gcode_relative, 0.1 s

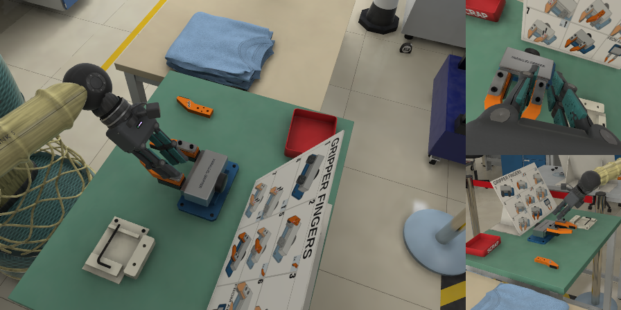R 775 -24 121, 65 2 -76, 3 -100 0, 28. Camera 1060 -401 787, -21 55 -81, 92 38 2

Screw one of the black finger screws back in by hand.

G91 G1 X0.2 Y0.7 Z7.2 A1.8 B2.1 C-2.5 S17.7
